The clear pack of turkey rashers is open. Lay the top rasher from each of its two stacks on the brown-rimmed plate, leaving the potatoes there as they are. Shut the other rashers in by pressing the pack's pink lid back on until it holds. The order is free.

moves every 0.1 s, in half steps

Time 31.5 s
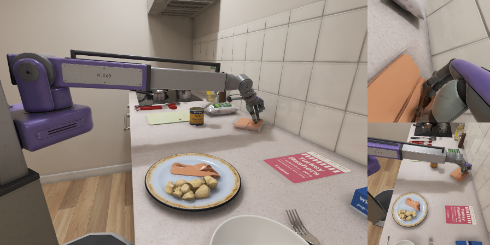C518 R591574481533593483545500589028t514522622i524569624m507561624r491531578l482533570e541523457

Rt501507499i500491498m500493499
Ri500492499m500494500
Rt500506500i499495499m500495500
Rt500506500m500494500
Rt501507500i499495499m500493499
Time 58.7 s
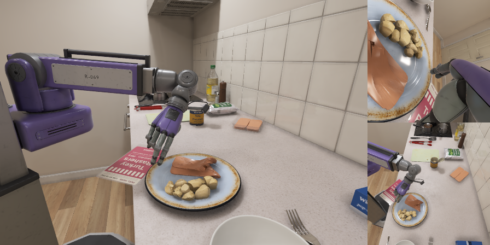C518 R484566379466594506481499402093t515483620i524611616m506613619r487557608l473572602e478516407

Rt501504501l507475474
Rt499502500l503494490
R499498499501500499500t499502500i500498501m500497501r500499498l502498494
R496494493507504499500t499505500i500495502m500494501
R494490481516506500500t500508499i500493502m500491500
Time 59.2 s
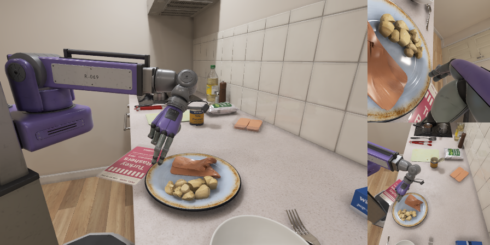C518 R484566379466594507481500402093t515491622i523603619m506604623r491532579l481533573e477515406

R488484468525508502500t500510500i500491503m500490500
R481480458534510499500t500510500i500492502m500490500
R470478451540514497500t500510500i500493502m500489500
R461480444546514494500t500510500i500493501m500489500
R453484443550514493500t500509500i500491501m500489500
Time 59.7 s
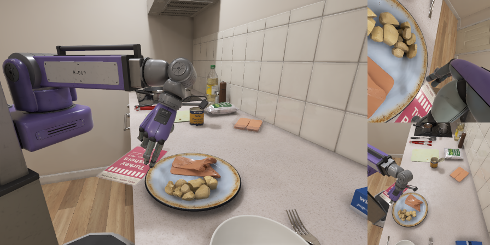C518 R478562370470588538472530409065t515508622i523589623m506586623r491532578l481532571e474508385

R451492445552514489500t500507500i500490500m500489500
R448502450549514486500t500506500i500489500m500494500
R446512454549512483500t500505500i500491500m500494500
R448522463548512482500t500506500i500497500
R448530468545512479500t500506500i500496500
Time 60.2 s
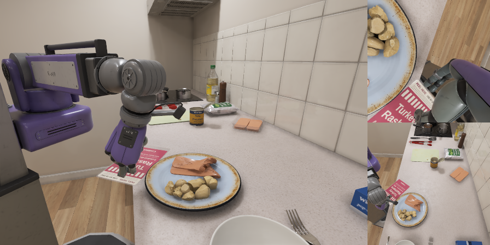C518 R466562359486565575469569434042t515518622i523575623m506574623r491532578l481532571e459509355

R449536476544512477500t500500499i500495499m500497499r500500499l501500499
R453542483543510476500t500496500i500498500m500499500l501500500
R457548490543512473500t500499500
R460550498541512471500
R464548502540512473500t500508499i500497500m500497499r500499499l501500499
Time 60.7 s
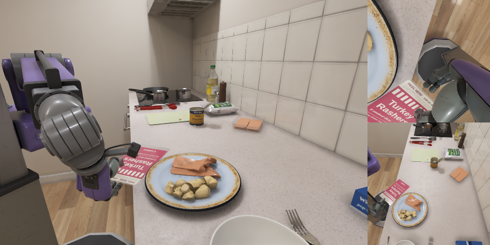C518 R455572355505533594482593469039t515518622i523573623m506572623r491532578l482532571e439525337

R468544507537510475500t500502500i501500500m500500499r500499500l501500500
R474536510534508478500t500502500i500501500m500501500
R480528510527506482500
R487520509521504487500
R491514508515502492500
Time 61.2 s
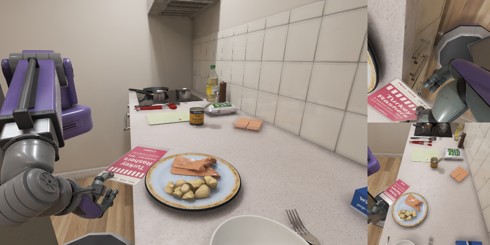C518 R450580357515504599498600496036t515522622i523573623m506573623r491531578l482532570e427541330

hold
R499502501501500499500
hold
hold
R500500503
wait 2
R501500504
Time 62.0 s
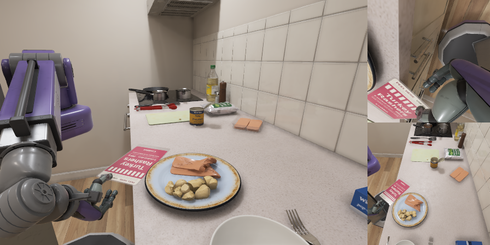C518 R449580357516500599500600500036t515522622i523573623m506573623r491531578l482532570e426544329

hold
hold
hold
R506498513
R511498525
R516500536500498500500
